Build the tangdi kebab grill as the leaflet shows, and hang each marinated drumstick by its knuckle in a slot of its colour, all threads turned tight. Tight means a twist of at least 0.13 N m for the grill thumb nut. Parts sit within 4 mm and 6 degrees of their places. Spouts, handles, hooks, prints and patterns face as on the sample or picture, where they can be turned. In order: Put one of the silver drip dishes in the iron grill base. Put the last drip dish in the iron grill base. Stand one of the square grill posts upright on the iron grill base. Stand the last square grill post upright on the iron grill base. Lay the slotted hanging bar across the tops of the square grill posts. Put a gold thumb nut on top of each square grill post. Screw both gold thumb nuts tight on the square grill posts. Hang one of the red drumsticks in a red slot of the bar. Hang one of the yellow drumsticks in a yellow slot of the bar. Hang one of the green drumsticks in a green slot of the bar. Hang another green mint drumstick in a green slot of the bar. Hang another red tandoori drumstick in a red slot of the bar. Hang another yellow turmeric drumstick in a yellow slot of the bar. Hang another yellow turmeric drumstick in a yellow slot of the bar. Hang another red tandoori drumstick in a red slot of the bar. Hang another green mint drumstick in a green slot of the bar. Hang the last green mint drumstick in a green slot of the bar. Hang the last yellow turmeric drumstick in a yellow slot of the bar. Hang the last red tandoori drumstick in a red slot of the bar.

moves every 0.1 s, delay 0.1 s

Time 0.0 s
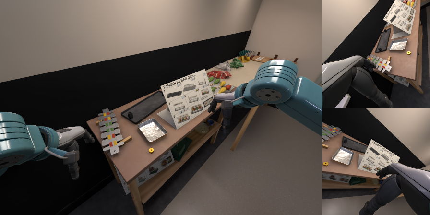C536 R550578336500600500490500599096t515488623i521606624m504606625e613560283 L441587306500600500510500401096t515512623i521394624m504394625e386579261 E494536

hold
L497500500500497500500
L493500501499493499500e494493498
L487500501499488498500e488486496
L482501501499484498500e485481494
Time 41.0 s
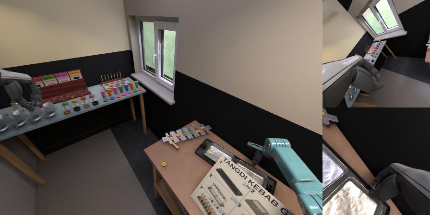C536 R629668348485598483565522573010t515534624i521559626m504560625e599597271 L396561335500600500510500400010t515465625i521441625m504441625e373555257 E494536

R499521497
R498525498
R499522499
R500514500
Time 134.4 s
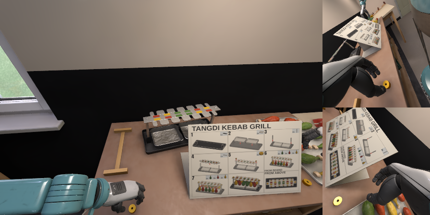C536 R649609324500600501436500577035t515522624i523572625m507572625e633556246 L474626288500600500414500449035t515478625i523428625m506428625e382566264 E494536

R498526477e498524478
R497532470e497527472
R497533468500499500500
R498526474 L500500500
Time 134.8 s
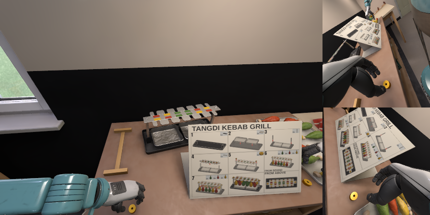C536 R648621313500600500435500576035t515522624i523572625m507572625e631566236 L474626287500600500414500449035t515478625i523428625m506428625e382566264 E494536

R499516484
R499507493
hold
hold
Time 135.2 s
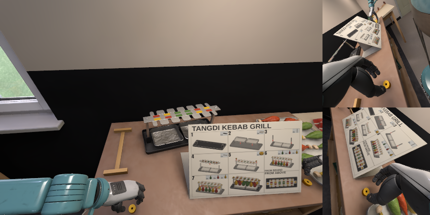C536 R647625309500600500435500576035t515522624i523572625m507572625e630569232 L474626287500600500414500449035t515478625i523429625m506428625e382566264 E494536

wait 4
R500508501 L500511500
R500515501 L500522500
R500520501 L500526500
R499520501 L499523500500501500500e503508499
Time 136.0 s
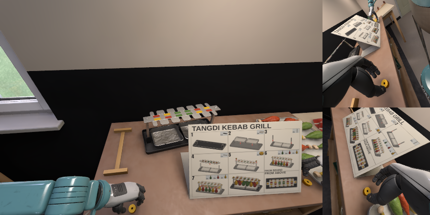C536 R647629309500600500435500576035t515522624i523572625m507572625e630571233 L474632287500600500414500449035t515478625i523428625m506428625e383570263 E494536

R499519501 L500514500
R500515501 L500506500
R500509500
hold
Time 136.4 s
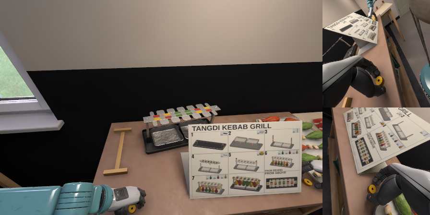C536 R647636309500600500435500576035t515522624i523572625m507572625e629573235 L474637287500600500414500450035t515478625i523428625m506428625e383571263 E494536

hold
Rt500503500i500498500m500497500 Lt500496500i500502501m500503500
Rt500505500i500496500m500495500 Lt500493500i500504501m500505500
Rt500505500m500495500 Li500504500m500505500
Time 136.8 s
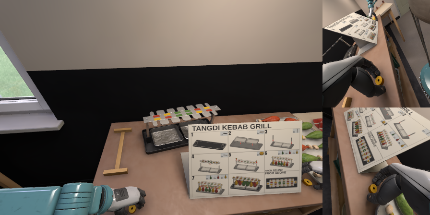C536 R647637309500600500435500576031t515524624i523570625m506570625e629574235 L474637287500600500414500450030t515475625i523430626m506430625e383571263 E494536

Rt500505500i500496500m500495500 Lt500494500i500507500m500505500
Rt500504500i500496500m500495500 Lt500495500i500507500m500505500
Rt500504500i500496500m500495500 Lt500495500m500505500
Rt500504500i500496500m500495500 Lt500499500i500502500m500505500
